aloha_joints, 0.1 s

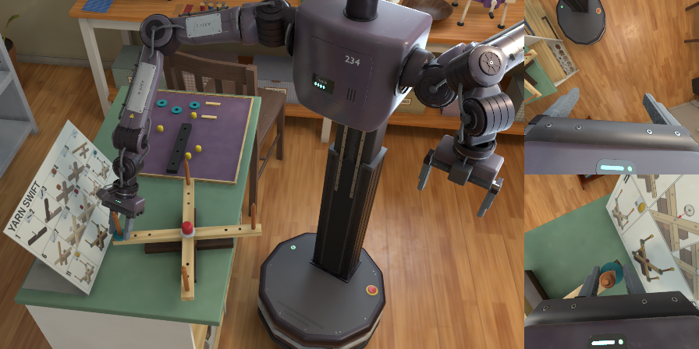R joints 78 60 -121 77 -22 -4 -78, 572 -406 907, 45 6 -89, 13 -99 0, 39. L joints 16 140 3 125 -74 51 126, 331 359 1328, 0 0 -100, 0 100 0, 110. Torso joints 891. Base. Camera 1098 418 2084, -58 -38 -72, -56 83 1
[0.272, 2.438, 0.054, 2.175, -1.296, 0.891, 2.204, 1.00, 1.365, 1.042, -2.105, 1.349, -0.386, -0.062, -1.354, 0.35, 0.891, 0.000, 0.000, 0.000]

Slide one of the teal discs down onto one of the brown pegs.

[0.273, 2.438, 0.054, 2.175, -1.296, 0.891, 2.204, 1.00, 1.358, 1.037, -2.105, 1.341, -0.383, -0.059, -1.353, 0.48, 0.891, 0.000, 0.000, 0.000]
